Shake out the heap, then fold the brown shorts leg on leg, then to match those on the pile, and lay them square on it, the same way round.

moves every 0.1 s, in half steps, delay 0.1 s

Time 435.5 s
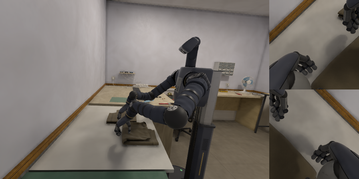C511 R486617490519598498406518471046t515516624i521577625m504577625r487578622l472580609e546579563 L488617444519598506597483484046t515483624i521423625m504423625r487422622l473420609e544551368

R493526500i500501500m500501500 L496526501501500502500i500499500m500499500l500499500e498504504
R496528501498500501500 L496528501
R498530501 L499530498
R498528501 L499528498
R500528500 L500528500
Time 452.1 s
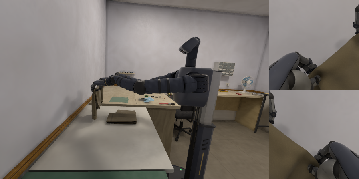C511 R412563561454586479417450475000t521546621i517562626m503556625r487552622l473553609e531548574 L415563513452586517585550486003t519455621i524437627m505439626r487445623l472445610e512534439

R470514499499500506500 L471514496500500507500
R480518499497500507500 L479520495502500506500e503504515
R490522500 L488522496502500506500e501502509
R503524501499502503500 L501522497
R513524501 L513526498
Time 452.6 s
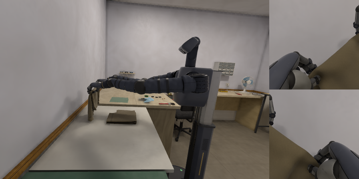C511 R407568560451584477419446476000t521546621i517562626m503556625r487552622l473553609e528547569 L410567512448584517583554486003t519455621i524437627m505439626r487445623l472445610e512535443

R519524504 L521524498
R521520503499500503500 L521520498
R526516502 L523516499501498502500
R531512503 L528514498
R533510502 L532512500501500502500
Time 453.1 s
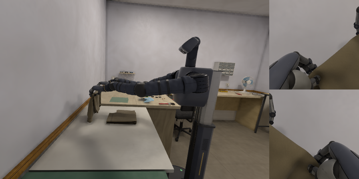C511 R412573561449583478420445476000t521546621i517562626m503556625r487552622l473553609e534557574 L415573513447583517583555487003t519455621i524437627m505439626r487445623l472445610e513540438

R534510504498500501500 L533508499
R533510502 L533510499
R531512503 L532512500501500502500
R529514504498500501500 L529514500
R529514504 L527516501
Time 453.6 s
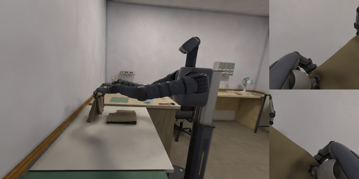C511 R421577561449583477420444476000t521546621i517562626m503556625r487552622l473553609e542565579 L424576513446582518582556487003t520455621i524437627m505439626r487445623l472445610e513545432

R528516503 L526516499
R528516503499500503500 L527514501
R526516502 L526516499501500502500
R524514503e522510519 L524516500
R519512504e520508515 L519512499
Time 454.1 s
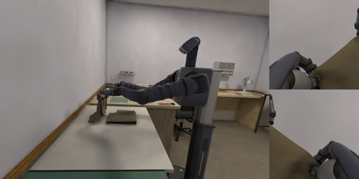C511 R427581562448582477421443476000t521546621i517562626m503556625r487552622l473553609e550570583 L431581514446582518581557487003t520455621i524437627m505439626r487445623l472445610e514549429

R517510503 L514510500
R513508501 L513510498
R511506502 L512506499
R508504502 L507504500
R504500502 L504502499
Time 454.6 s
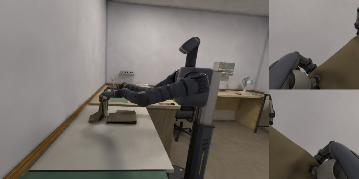C511 R431584562448582477421443476000t521546621i517562626m503556625r487552622l473553609e553572585 L434584514446582518581557487003t520455621i524437627m505439626r487445623l472445610e515551428

R501500502
hold
R501498502
hold
hold
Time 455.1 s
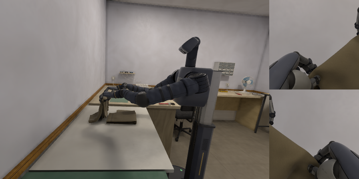C511 R431584562448582477421443476000t521546621i517562626m503556625r487552622l473553609e553572585 L435584514446582518581557487003t520455621i524437627m505439626r487445623l472445610e515551428

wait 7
R501500502 L502500499
R501502502 L502502499
R501506502 L502506499
R501510502 L503510501
R504514502 L504514499
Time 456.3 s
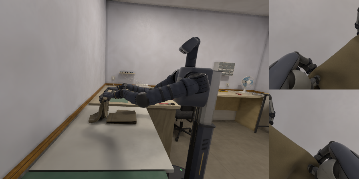C511 R432586562448582477421443476000t521546621i517562626m503556625r487552622l473553609e553573585 L435586514446582518581557487003t520455621i524437627m505439626r487445623l472445610e516552429

R507516503501500497500 L507516500499500498500
R510516500 L509516499
R511516502 L510514500
R516514502499502498500 L514514500501500497500
R518512502501502497500 L519512499
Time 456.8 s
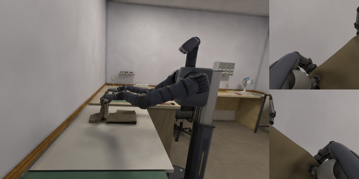C511 R434590562449583477421444476000t521546621i517562626m503556625r487552622l473553609e556574585 L437590514447583518582555486003t520455621i524437627m505439626r487445623l472445610e517554429

R521510503 L522510500e501502494
R521508503501500497500 L522506500499500498500
R521506503 L520504501
R521502503 L522504500501500497500
R524502503 L523502501
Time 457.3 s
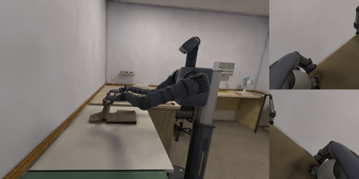C511 R440593563450584478420446476000t521546621i517562626m503556625r487552622l473553609e561576588 L444592515449584517583554486003t520455621i524437627m505439626r487445623l472445610e517555427

R524500503501500497500 L522500500
R524500503 L524500500
R523500501 L524500500499500498500
R524500503 L522500500
R524500503 L522500500
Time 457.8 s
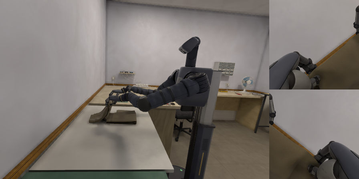C511 R447593563451584478419447475000t521546621i517562626m503556625r487552622l473553609e566577590 L450593515449585517584553486003t520455621i524437627m505439626r487445623l472445610e518557425

R523500501 L524500500
R522500504 L523500501e499500496
R522500504 L522500500e499498496
R521500503 L520498501
R516500502 L516498499
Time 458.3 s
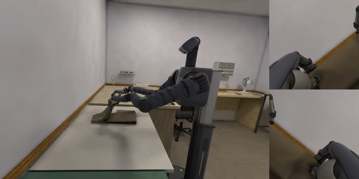C511 R452593564451584478419447475000t521546621i517562626m503556625r487552622l473553609e572578593 L455593515449584517584553486003t520455621i524437627m505439626r487445623l472445610e518558424

R513500501 L513500498
R509498503 L509500499
R507498503 L507500500
hold
hold
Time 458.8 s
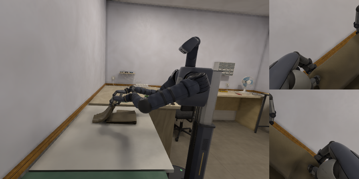C511 R454593564451584478419447475000t521546621i517562626m503556625r487552622l473553609e574578594 L457593515449585517584553486003t520455621i524437627m505439626r487445623l472445610e519558424

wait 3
R503500501 L503498498
R506500501 L506498498
R510500500 L511500498501500502500
R516498502499502503500 L516500499502500503500
R520500501498502504500 L521500498502500503500
R524502500498500504500 L525500498501500504500
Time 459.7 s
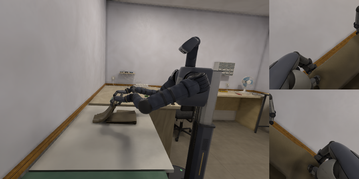C511 R456594563450584478420446476000t521546621i517562626m503556625r487552622l473553609e577579595 L459593515448584518583554486003t520455621i524437627m505439626r487445623l472445610e519560423

R527502501499500506500 L528502498502500506500
R527502501499500506500 L528504498502500506500e504508495
R527504501499500506500 L528504498501500504500e502506496
R527504501498500504500 L528502498501500504500e505508497
R528504503498500504500 L528506498502500506500e508512497
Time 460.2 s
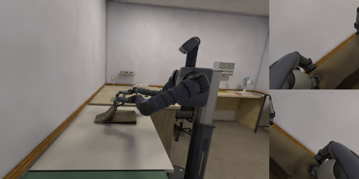C511 R463595563446581477422442476000t521546621i517562626m503556625r487552622l473553609e585580597 L466594515444581518580558486003t520455621i524437627m505439626r487445623l472445610e521562422

R528506503499500506500 L528506498502500506500
R527508501499500506500 L528508498501498504500
R527508501498502504500 L529508500501500504500
R528510503498502504500 L527510501502500506500
R526512502497500507500 L526512499
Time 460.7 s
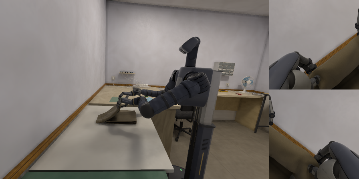C511 R470597563443578476425438478000t521546621i517562626m503556625r487552622l473553609e594580598 L473596515440578519577562487003t520455621i524437627m505439626r487445623l472445610e523566422

R526512502 L526512499501500504500
R526512502498500504500 L526510499502500506500e506510501
R526512502498502504500 L526512499
R526514502498500504500 L524512500501500504500
R524514503499500506500 L524514500501500504500
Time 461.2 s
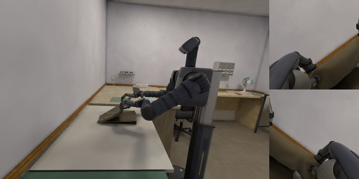C511 R477600563439575474428434478000t521546621i517562626m503556625r487552622l473553609e601578601 L480600515437575519574566488002t520455621i524437627m505439626r487445623l472445610e525570422

R523514501499500506500 L526516502501500504500
R519514497498498504500e496446541 L524516500501500504500
R518514502498500504500e485426553 L522514500501500504500
R517516508e488440539 L517512500502500503500
R516512506e496466519 L513510501
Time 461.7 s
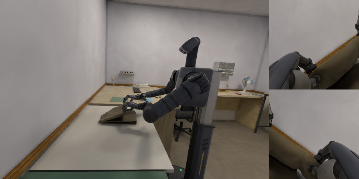C511 R482604564436572473431431479000t521546621i517562626m503556625r487552622l473553609e600564611 L486604516434573519572569488002t520455621i524437627m505439626r487445623l472445610e528574423

R511506502498500501500e498484508 L509508499501500502500
R507504500e501494504 L506504498
Re501498502
R501500502
hold
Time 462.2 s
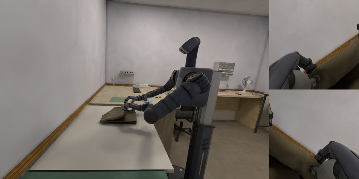C511 R484605564436572473431431479000t521546621i517562627m503556625r487552622l473553609e600562612 L487605516433572520571569489002t520455621i524437627m505439626r487445623l472445610e529574424

hold
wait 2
R501500502 L502502499
R504502502 L504504499
R508504502499502503500 L509506499499500503500
R513508501 L512506499
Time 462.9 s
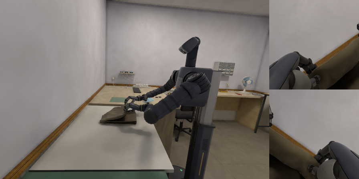C511 R485606564435571473431430480000t521546621i517562627m503556625r487552622l473553609e601562613 L488606516433571520571570489002t520455621i524437627m505439626r487445623l472445610e529575424

R513510501499500503500 L514510500
R514512503499500503500 L516512499501500502500
R516514502 L516514499501500504500
R518514502499500503500 L519514499e505506504
R518514502 L519514499501500502500e505506504
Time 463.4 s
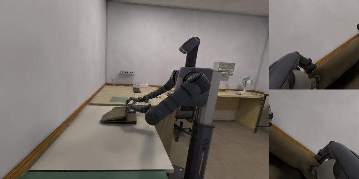C511 R489609564434570473433428480000t521546621i517562627m503556625r487552622l473553609e602560613 L492609516431570520569571489002t520455621i524437627m505439626r487445623l472445610e531577425

R517516503498500501500 L517514500502500503500e508508504
R516516502497500502500 L514516500
R516516502498500504500 L514516500499500503500
R513516501 L516516499
R513516501 L516516499
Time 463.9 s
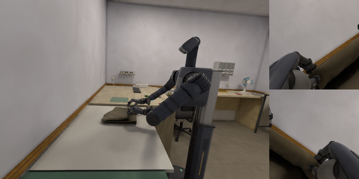C511 R493613565432568472435427480000t521546621i517562627m503556625r487552622l473553609e603560613 L496613516430568520567573489002t520455621i524437627m505439626r487445623l472445610e533580426

R516518502500502500500 L514516500501500502500
R516518502 L514518500
R513518501498500501500 L514518500
R511518502 L513516498
R511516502 L512516499501500502500
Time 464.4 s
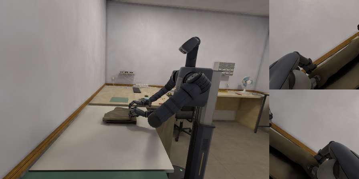C511 R496618565431567472436426481000t521546621i517562627m503557625r487552622l473553609e604561613 L500618517429567521567574489002t520455621i524436627m505439626r487445623l472445610e536582427

R510514500500502500500 L509514499
R506510501 L507510500
R504508502500500500500 L504508499i496524490
R503506501
Li497525490
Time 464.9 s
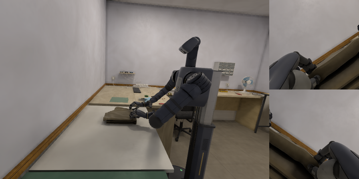C511 R498620565431566472436425480000t521546621i517563627m503557625r487552622l473553609e604562613 L501620517428566521566574490002t519455621i520436626m505439626r487445623l472445610e538584428

hold
L499502496
hold
Lt501475487
R504504502 L502502496r500502499
R508504502 L505504497
R511504502 L509504496t501475486m500512495l500501500e498500501
R513504501 L514504495
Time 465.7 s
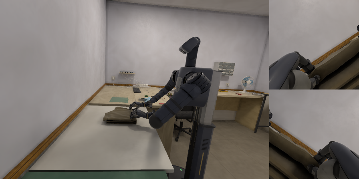C511 R499620565431566472436425480000t521546621i517563627m503557625r487552622l473553609e605561613 L502620517428566521566574489002t519455621i518436627m504440626r487445622l472445610e538584428

R516504502 L515504497
R516504502 L515504497i502526490
R516506502 L515504497
R516506502 L515504497r501502499
R514506500 L514504500
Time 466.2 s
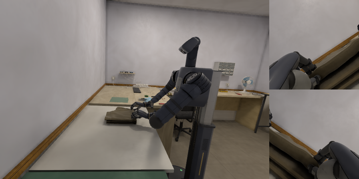C511 R502621565431566472437425480000t521546621i517563627m503557625r487552622l473553609e607560613 L506621516428566521566575490002t522455622i526437627m504440626r487446622l472446610e539585428

R510506500i503474490 L512504499r500502500
R507506500
hold
hold
hold
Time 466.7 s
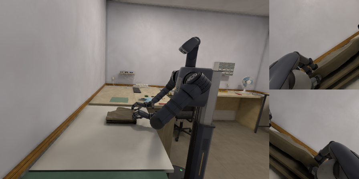C511 R504621565430566472437425480000t521546621i516562627m503557625r487552622l473553609e607560614 L507621517428566521566575490002t522455622i526437627m504440626r487446623l472446610e539585428

R504502499t498523488i504476491m502491496 L500500500t497477488i494523491
Rt496510496i504484494m502496498r500504500l500504501 Lt495490496i495515495m501506497r501497499l500496500
R504500499t495492502i504495498m501502500r500508500l500508500 L498498501t493507502i496505498m500500499r501493499l499492500
R502498499t493488503i503498499m500503500r500508500l500506500 L497496499t494512503i498503499m500498500r500492499l500493500
R497496499t493484502i503503499m500507500r501509500l501507500 L494496499t493516502i498499498m500495499r500490500l500493500
R493496497t494489501i502502499m500505500r500504500l500505500 L494496499t495511501i499499499m500497500r500496500
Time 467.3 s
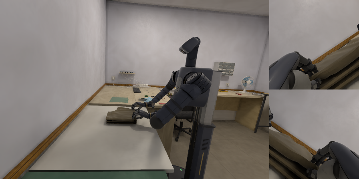C511 R504620565431567472436426481012t516534624i520561626m504561625r487560622l473561609e608559614 L506620517428567521566574490012t517465624i521438626m504438626r487438621l472438610e539585428

R496496498t496486500i501507499m500507500r500507500l500508500 L497496499t496515500i499494499m500494499r500494500l500492500
R499498498t497489500i500503500m500502500r500504500 Li500496500m500497500r500497500l500495500
R502498499t498486499i499507500m500505500r500507500l500508500 L500498500t498515500i500494500m500495500r500494500l500493500
R504498499t499487500 L503498501t498515500m500496500l500495500
R506498498t500486500i500506500m500506500r500506500l500506500 L506498501t499516500i500495500m500495500r500495500l500494500
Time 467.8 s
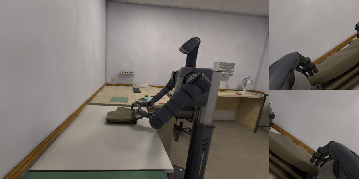C511 R504619565431567472436426481031t513523623i521569625m504569625r487569622l473571609e608558614 L506619517428567521566574490030t514476623i521431625m504431625r487430621l472428610e539585428

R507498500t500486500i500505500m500506500r500506500l500506500 L507498503t499516500i500495500m500495500r500495500l500495500
R509498499t501487500i500505500m500505500r500505500 L509498503t500516500i500495500m500495500r500495500l500495500
R509498499t501487500i500505500m500505500r500505500l500505500 L509500503t500516500i500495500m500494500r500494500l500495500
R509498499t501489500m500504500r500504500l500504500 L511500502t501514500i500496500
R510498500t501489500i500505500m500505500r500505500l500505500e499488506 L508496502t501504501i500495500m500495500r500495500l500495500e496496505
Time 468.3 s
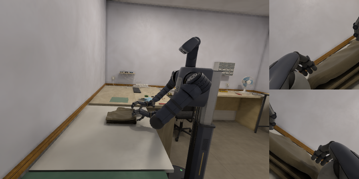C511 R506618565431567472436426481056t514506623i521577625m504577625r487578622l473580609e609557615 L509618517429567521566574490058t514496623i521423625m504423625r487422622l472420610e539585428

R510494500t501503501r500504500l500504500 L511494502t501494501
R511494498t501507501 L511494502t501491501
Rt501509501
hold
R500500500 Lt500498500
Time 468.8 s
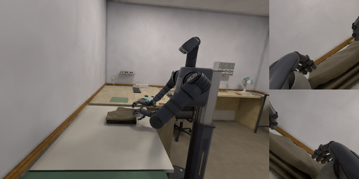C511 R508617564431567472436426481052t515513624i521580625m504580625r487581622l473583609e609554616 L510617518428567521566574490053t515488624i521420625m504420625r487420622l472417610e539585429

Rt500501500
hold
R501500502501500497500 L502498499499500498500
R501498502 L502498499499500496500
R501496502503502493500 L502496499500498493500
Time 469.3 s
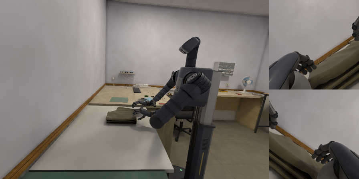C511 R508617565432568472435427481052t515513624i521580625m504580625r487581622l473583609e609554616 L511617518430568521568573489052t515487624i521420625m504420625r487420622l472417610e539585429

R503494501502504489500 L504496499498498489500
R506494501503504483500 L507494500497496485500
R505492504505504482500 L506492501499494481500
R505492504505504479500 L506492501498496479500
R504494502505506479500 L504494499497496478500
